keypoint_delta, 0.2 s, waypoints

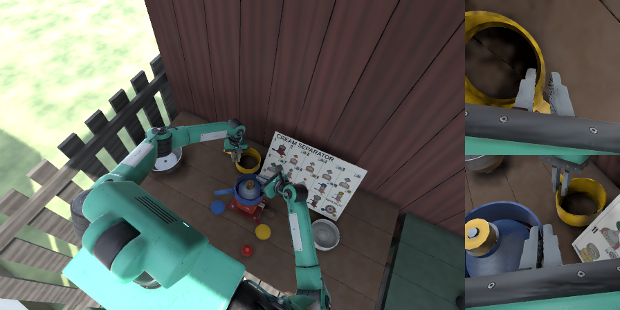R 102 1024 518, -56 57 60, 74 1 68, 4. L -3 1173 705, 0 97 -23, -100 0 -1, 18. Base. Camera 1227, -2 85 53, 100 2 0

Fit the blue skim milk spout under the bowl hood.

R499504500504500503497500497 L500505500500499501500499501 B500500500
